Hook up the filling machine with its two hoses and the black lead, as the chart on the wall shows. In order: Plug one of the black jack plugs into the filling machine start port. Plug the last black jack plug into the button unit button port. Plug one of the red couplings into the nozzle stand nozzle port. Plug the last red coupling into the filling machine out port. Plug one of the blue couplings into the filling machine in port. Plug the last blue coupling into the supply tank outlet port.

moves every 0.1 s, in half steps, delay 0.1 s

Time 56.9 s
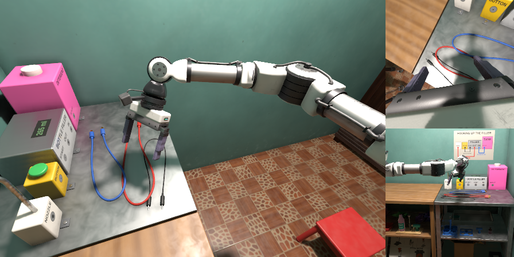C541 R464603345474585455413500549098e568554361

R513542461505462498460
R515540460506460499460e475514489
R515542460504460498460e475512487
R516540462504462498471e477510488
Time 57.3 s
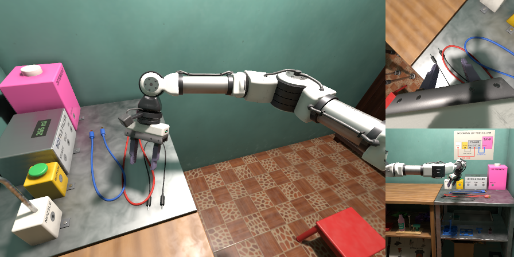C541 R467612336489587452403500523041e563558359

R514540463504464500500
R513536466504466500500
R511530471504472498500
R508524479504480498500
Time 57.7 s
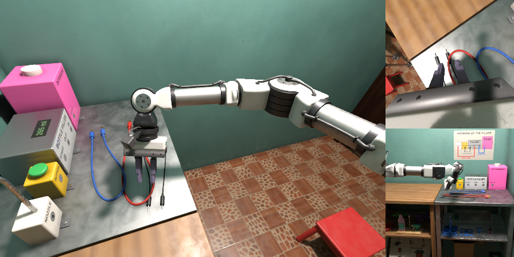C541 R470620329501589454400500499026e559561357

R504512489502488499500
hold
hold
hold
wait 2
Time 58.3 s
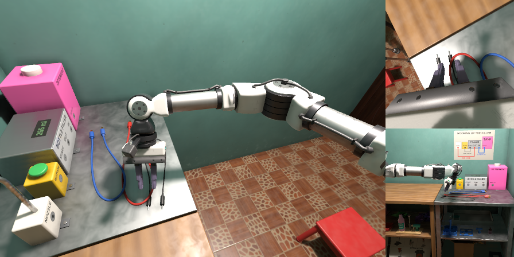C541 R470621328503589455400500494026e558562356

hold
R508494503501490502500
R515486504500480500500
R521476508500468500500e492482497
R526472510500460500500e489480496
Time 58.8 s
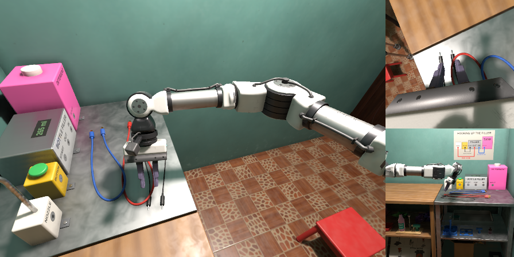C541 R473618329509589455402500481026e557560356

R532470512500456500500e492480497
R532470512500454500500e489482496
R530468513500454500500e489480496
R529468511499454498500e491478495
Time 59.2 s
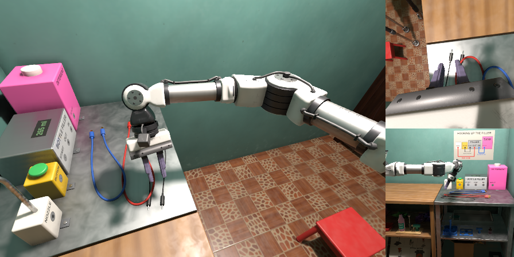C541 R480612331522589461413499450026e556556355

R529470511499456498500e494478496
R527472512500458500500e495476498
R524478509500466500500e497472499
R517482508502476499500e497466497
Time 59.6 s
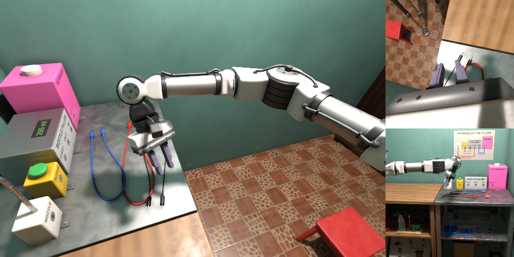C541 R485606333533589469432499427026e555550355

R509492505e499476498
R503496501500496500500
hold
hold
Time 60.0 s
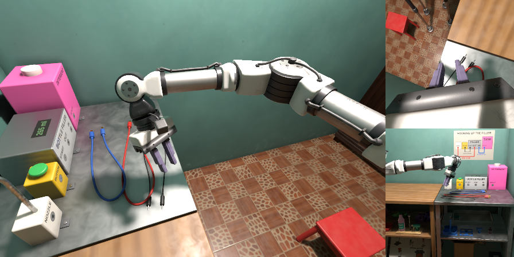C541 R486605334535589471436500423026e555548355

hold
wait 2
R495506498500508500500
R487512495500518500500
R481518491500528500500
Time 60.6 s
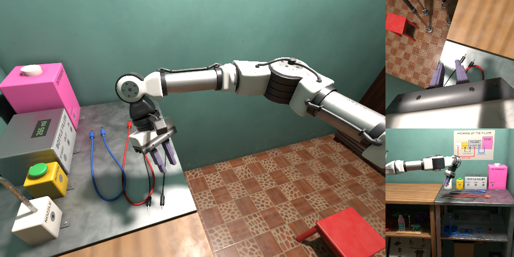C541 R485606333533589469431500427026e555549355

R478522490500534500500
R476524491500536500500e505512502
R476524491500538500500e503512503
R475526489500538500500e501512502
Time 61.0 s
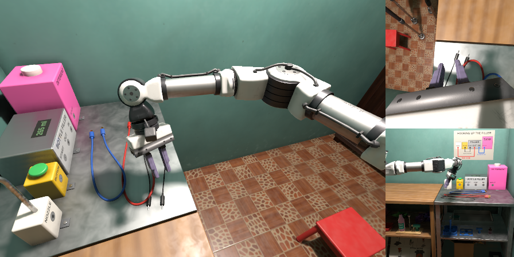C541 R480611331524589462415500447026e555552355

R475526489500538500500e503514503
R474526490500538500500e506512504
R474524490501538502500
R475522489501536502500
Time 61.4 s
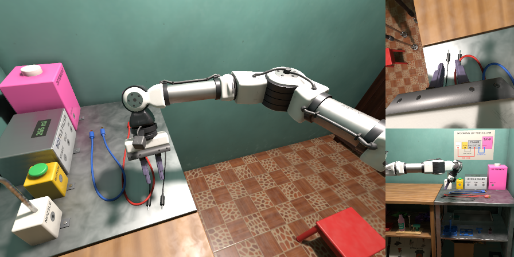C541 R475616329513589457404501472026e556554355

R476522491500534500500
R481520493500528500500
R485514496500520500500
R493506499499510503500
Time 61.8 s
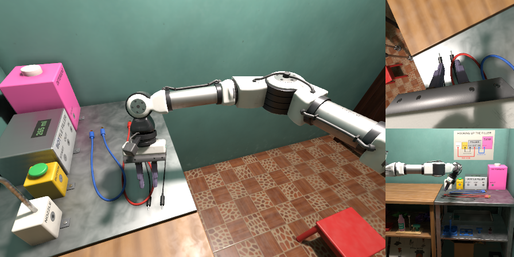C541 R471620328504589455400501492026e557557356

hold
R500500500
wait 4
R499500498
R500500496 B501500499
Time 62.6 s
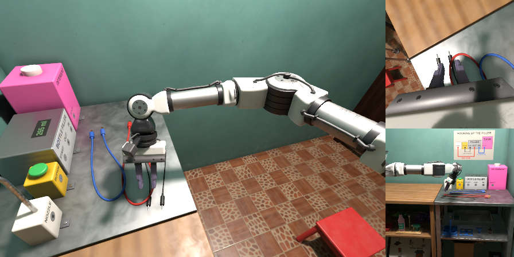C541 R470620328503589454400500494026e558557356

R500500491 B501501497
R499500487502498499500 B502501495
R498500481 B502501493
R496500477500496500500e491494495 B503501492
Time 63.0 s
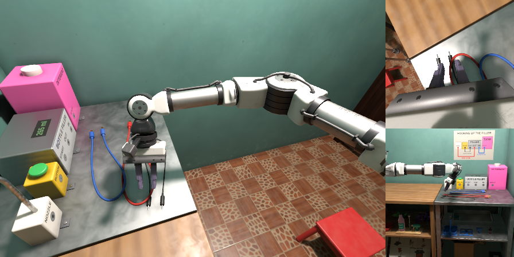C541 R470620327503589455400500494026e558557357

R497502473e491494495 B504502490
R497500469500494500500 B505502489
R495500465500494500500 B505502487
R495502460500494500500 B506502486
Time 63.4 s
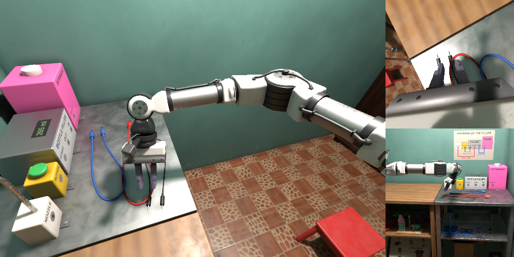C541 R470620327503589455400500493026e557557359

R496500458500494500500 B507503484
R494500452500494500500 B507503483
R493500451500492500500e480496489 B507503482
R496498447500492500500e482494490 B507503481
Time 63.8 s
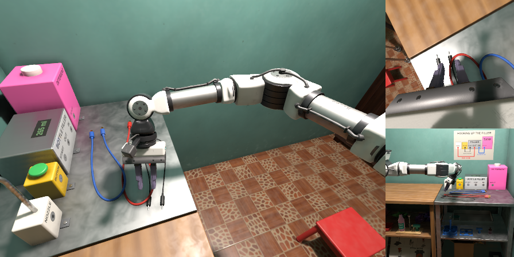C541 R470621327503589455400500494026e557557363

R495498445500492500500e480496489 B508503480
R493500442500492500500e479502488 B509503479
R494500439500490500500e479500488 B509504478
R493500437500490500500e474498486 B509504477
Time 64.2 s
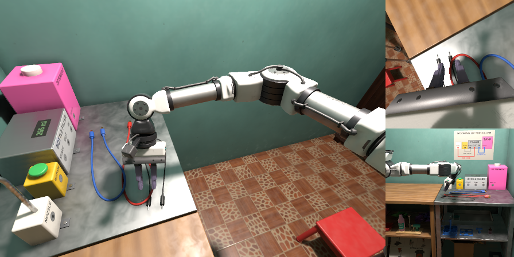C541 R470620327503589455400500493026e556556367

R493502435499490498500e475502485 B510504476
R492498433498490501500e468498484 B510504476
R493502433500490500500 B510504475
R494502430500490500500 B510504475
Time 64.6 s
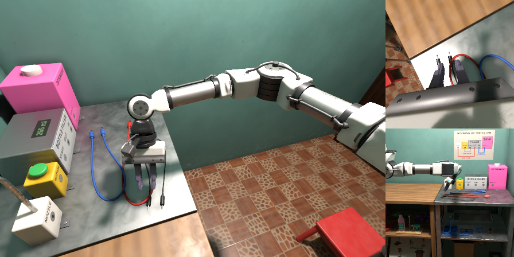C541 R470621327503589455400500493026e555556371

R493496431500490500500 B511504474
R493500431500490500500 B511504474
R492500429500490500500e467496480 B510504474
R492500429498490501500e468496482 B510504475
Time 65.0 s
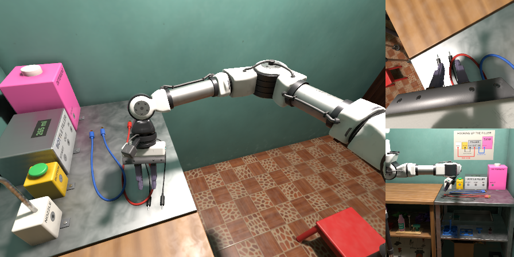C541 R470620327503589455400500493026e554557376

R494500430500490500500e467496484 B510504475
R495504432500490500500e467504480 B510504475
R492496433500490500500e467498480 B510504475
R493500433500490500500e467498480 B510504476
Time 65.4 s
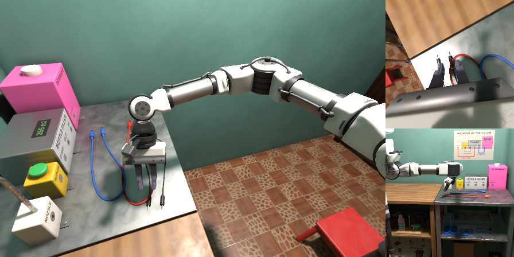C541 R470620327503589455400500493026e553556380

R494504434500490500500 B510504476
R492498440498492501500 B510504477
R494498439498492501500 B509504478
R493500442500492500500e469496481 B508504479
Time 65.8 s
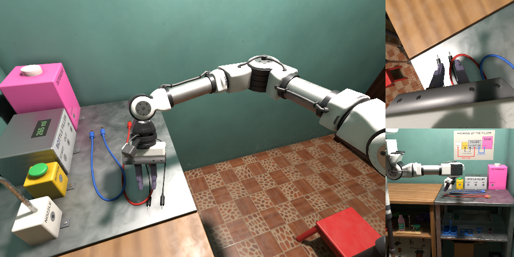C541 R470620327503589454400500494026e552557384

R494500443500492500500 B508503480
R495500450500492500500 B508503481
R496500453500492500500 B508503482
R495500454500492500500 B507503483
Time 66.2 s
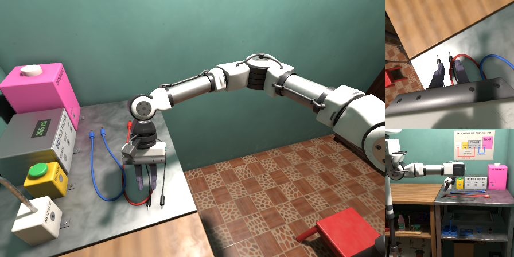C541 R470620327503589455400500493026e550557387

R494500459500494500500 B506503484
R496500462500496500500e475494485 B505502486
R498500466500496500500 B505502488
R497500469500496500500 B505502489
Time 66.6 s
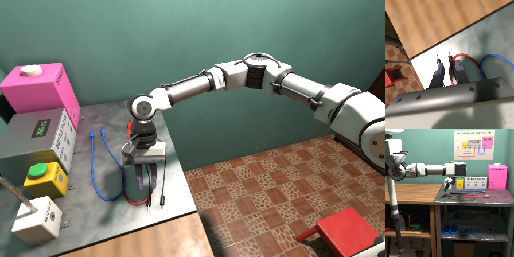C541 R470620327503589455400500493026e549556389

R496500476500496500500 B504502490
R497500479500496500500 B503501492
R499498483 B502501494
R499498487 B502501495
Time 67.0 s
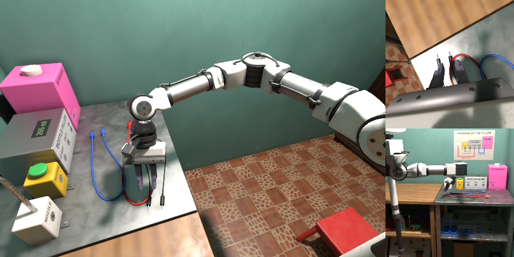C541 R470620327503589455400500494026e549557390

R499500492
R498500496500498500500
R499500498
hold
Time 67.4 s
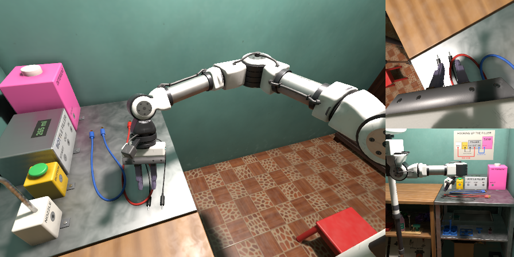C541 R470620327503589455400500493026e549557390

hold
R500500500
hold
R501500497 B501500500
R502500495 B502500500
R502500495 B503500500
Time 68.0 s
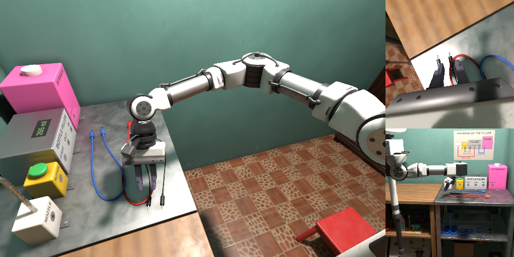C541 R470620326503589455400500493026e548557390

R501500493 B504500500
R502500490 B505500500
R504500489 B506500500
R506500489 B507500500
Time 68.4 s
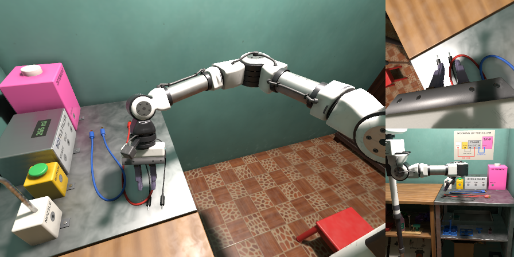C541 R470620326503589455400500493026e547557392

R507500486 B508500499
R506500484 B508500499
R505500482 B509500500
R507500481 B510500500
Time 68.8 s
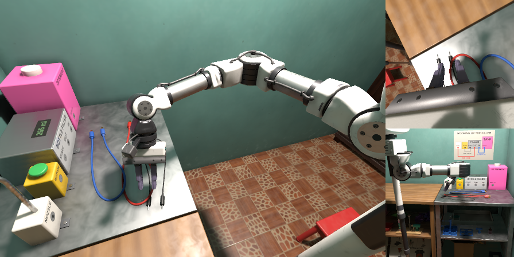C541 R470620327503589455400500493026e546557395

R507500481 B511500500
R506500480e494490496 B511500499
R507500477 B512500500
R509500476 B513500500
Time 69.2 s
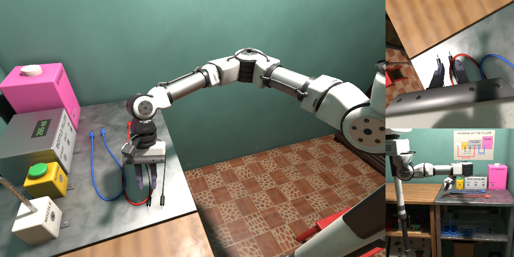C541 R470620327503589455400500493026e544556399

R509502476 B513500500
R508502474 B514500499
R511500471 B515500499
R511500471 B515500499
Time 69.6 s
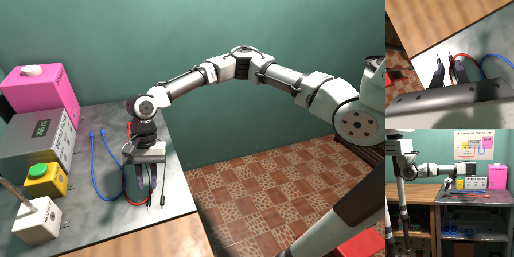C541 R470620327503589455400500494026e541556404

R509500472 B515499500
R510500469e489492496 B516499500
R510500469 B517500500
R511500471 B517500499
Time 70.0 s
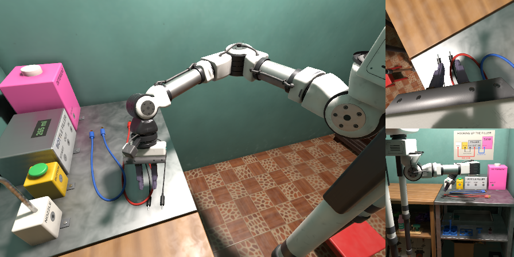C541 R470620327503589455400500494026e537555409

R512500468 B517500499
R512498468 B518500499
R511500466 B518500500
R509502467e487492491 B518500500
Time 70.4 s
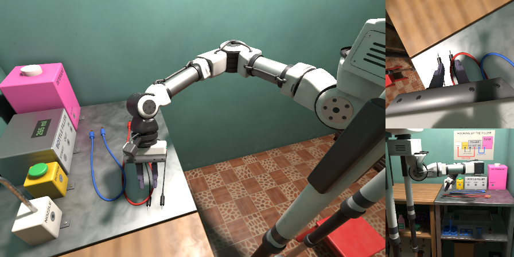C541 R470620328503589455400500494026e533555414

R513500466 B518500500
R513498466 B518500499
R511500466 B518500499
R511500466 B518500499
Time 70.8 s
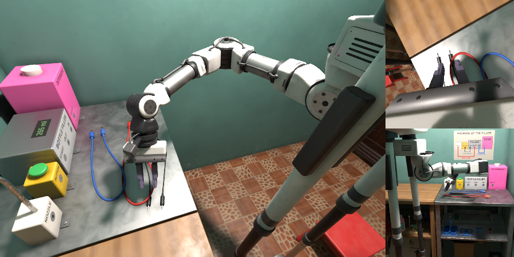C541 R470620328503589455400500494026e528554419

R511500466 B518500500
R512500468e484494485 B518500500
R511500466e485492487 B518500499
R511500466e484494485 B518500499
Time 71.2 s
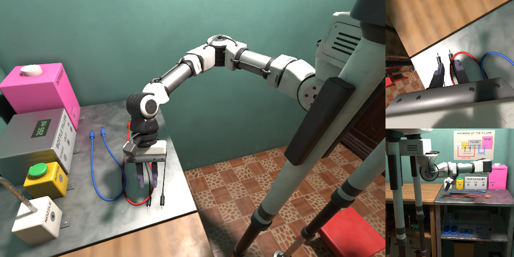C541 R470620328503589455400500494026e523553424

R512500468e485498487 B517499499
R512500468e484498483 B517499500
R510500469e484496485 B517500500
R510500469e486496484 B517500500
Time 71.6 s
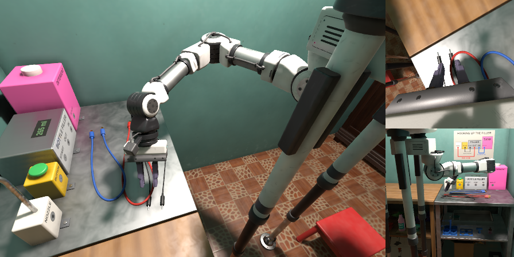C541 R470620328503589455400500494026e518553428

R509500472e487494486 B516500499
R512500473 B515500499
R509496472 B515500499
R509502472 B515500500
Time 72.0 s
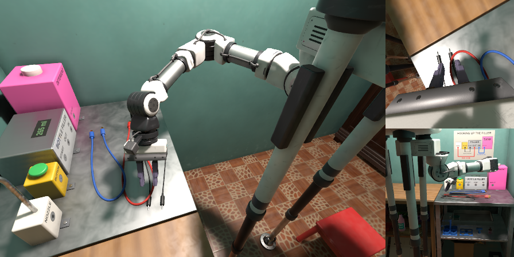C541 R470620329503589455400500494026e513552431

R508500474 B514500500
R509500476 B513500500
R509500476 B513500499
R508500479 B512500499
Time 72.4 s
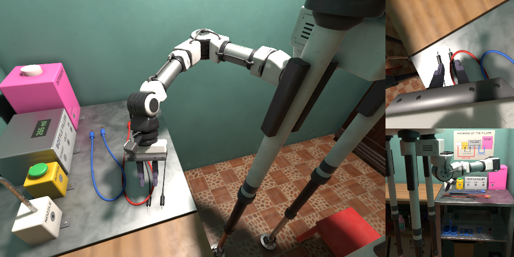C541 R470620329503589455400500494026e509552434

R506500480 B511500499
R506500480e489492485 B510500500
R507500481 B510500500
R506500484 B509500500
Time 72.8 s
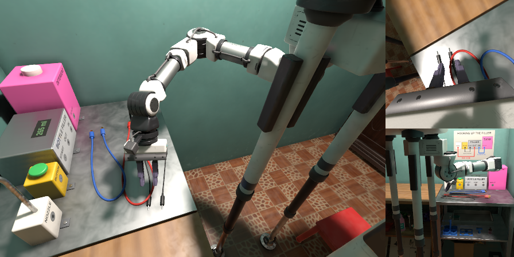C541 R470620329503589455400500495026e506551435

R504500485 B508500500
R504500485 B507500500
R503500488 B507500500
R504500489 B506500500
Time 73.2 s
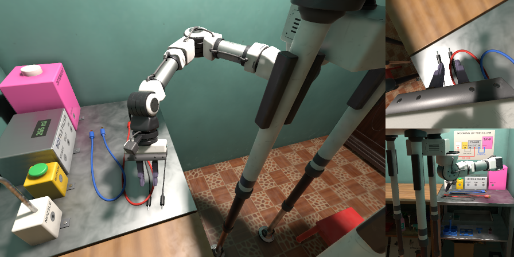C541 R470620329503589455400501495026e503551436

R503500492 B505500500
R503500492 B503500500
B503500499
R501500497
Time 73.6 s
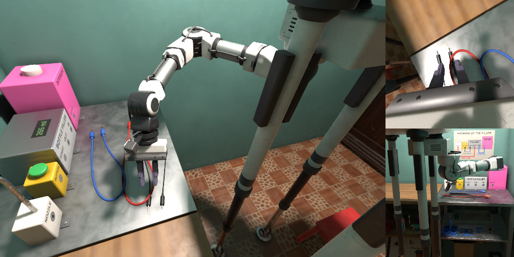C541 R470620329503589455400500495026e502552437

hold
hold
R501506482500498500496
R500514462500496500500
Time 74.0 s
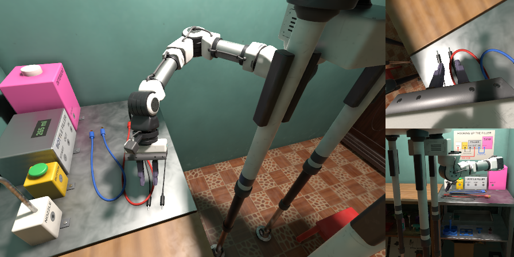C541 R470621328503589455400500494026e502552436

R502524446500496500500
R502530442500494500500e470516448
R501536458
R499540478501496502500
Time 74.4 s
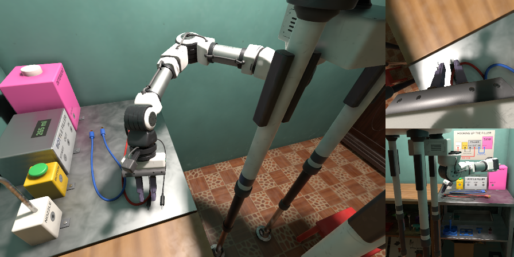C541 R470627318505589455400501490022e496556427

R501536493
R502528499
R498514514
R496506530e513500523
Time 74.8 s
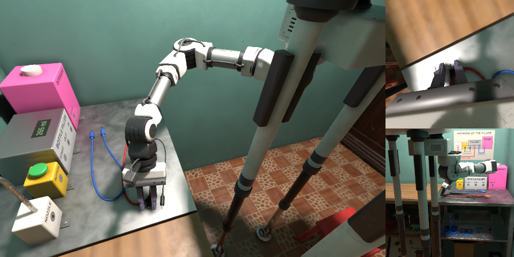C541 R470633318505589455401500489022e496559426

R497504537e516498530
R495506533e514498526
R497506521e509504516
Re502496505
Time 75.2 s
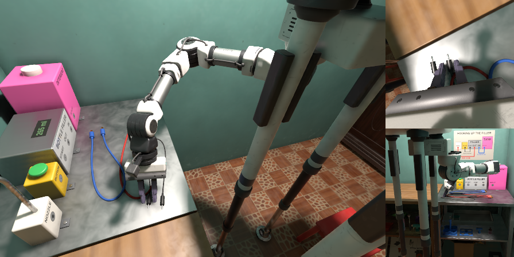C541 R469634324505589455401500490022e498559431

hold
R502500499500500500478
hold
hold
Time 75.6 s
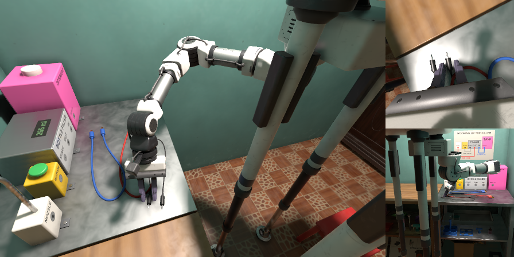C541 R469634325505589455401500490022e498559431

hold
hold
hold
hold
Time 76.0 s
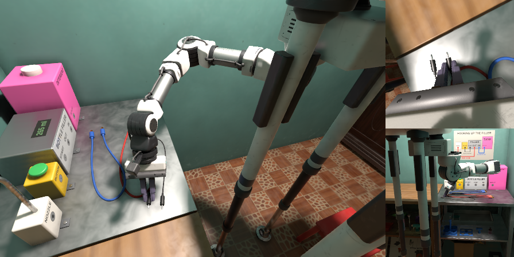C541 R469634325505589455401500490011e498559431

hold
R500476500500506500500
R495450502500514500500
R475428513502532499500e508446512
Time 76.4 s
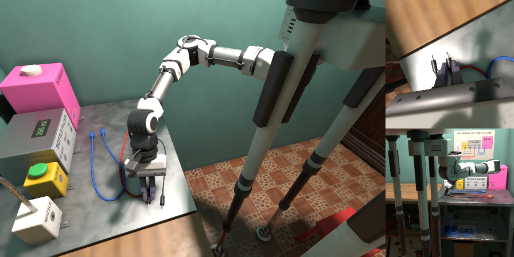C541 R469629325502589455400500494011e499556432

R453424528504546500500e512436517
R428444544504556500500e514442516
R409474557504558498500e512460512
R399490563505558498500e507474506
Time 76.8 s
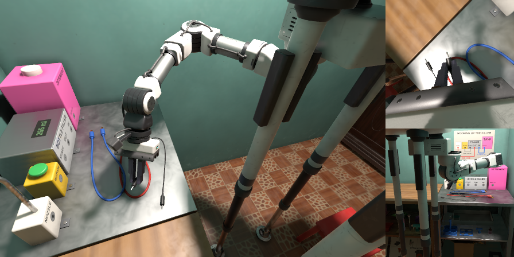C541 R455617333487590459405500531011e501545435

R397492564506558499500e501480497
R398492562506560499500e495484489
R398494562504560498500e493484485
R398494562504558498500e487488477
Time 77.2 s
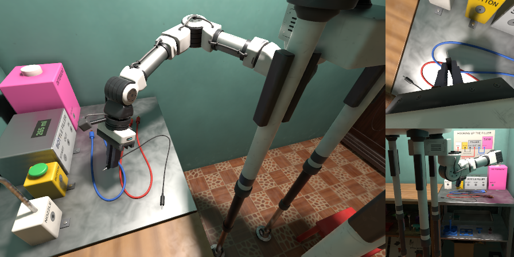C541 R434616347474592471426500568011e501541434

R398496562504558498500e486490474
R402508551503556497500e479502463
R410522539503552497500e472516453
R433534517502536499500e472522453
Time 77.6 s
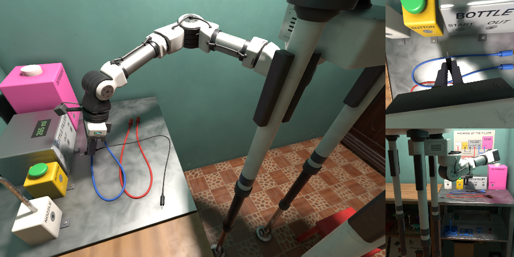C541 R414618358468594485458501591011e496542426

R459536501503520501500
R482526495
hold
hold
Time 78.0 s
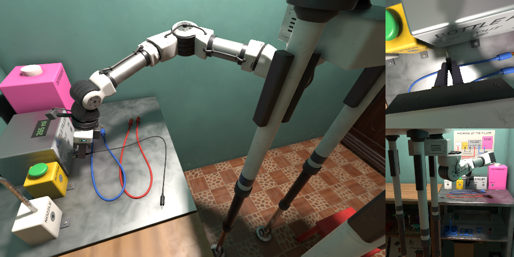C541 R409623358467594489467500594011e494545422

hold
R499500498
hold
hold
hold
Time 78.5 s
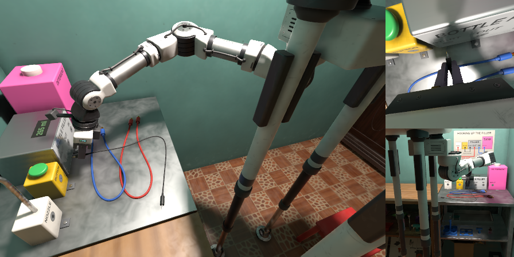C541 R408623358467594488467500594011e494545421

R486502502
R473504503
R474504501
R483500497
